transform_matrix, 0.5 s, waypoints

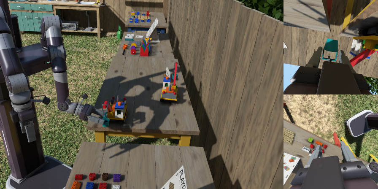R 495 -343 1056, 0 1 -100, -95 32 1, 63. L 526 84 914, 86 42 -30, -43 90 3, 58. Base. Camera 1287 -825 1677, -44 77 -46, 86 52 4
right matrix: -0.325 -0.946 -0.003 0.495 -0.946 0.325 0.009 -0.343 -0.007 0.006 -1.000 1.056; gripper: 0.063
left matrix: -0.280 -0.428 0.859 0.526 -0.106 0.903 0.416 0.084 -0.954 0.026 -0.299 0.914; gripper: 0.058
base: 0.000 0.000 0.000

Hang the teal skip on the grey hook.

right matrix: -0.323 -0.947 -0.002 0.494 -0.947 0.322 0.008 -0.343 -0.007 0.004 -1.000 1.056
left matrix: -0.272 -0.435 0.859 0.469 -0.109 0.900 0.421 0.056 -0.956 0.021 -0.292 0.934; gripper: 0.094
base: 0.000 0.000 -0.001
